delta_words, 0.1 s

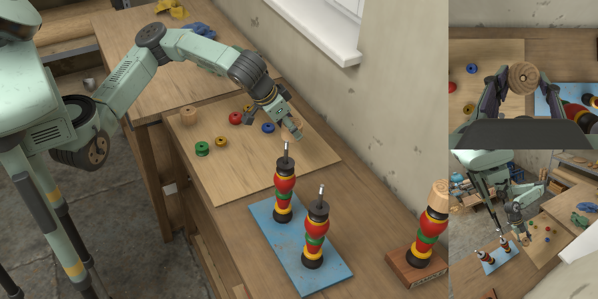R 132 750 880, 46 87 19, 38 0 -92, 54. Base. Camera 953, -4 68 73, 100 6 0

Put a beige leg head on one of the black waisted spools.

R right 2 up 45 near 30 tipaway 0 close 8 B500500500
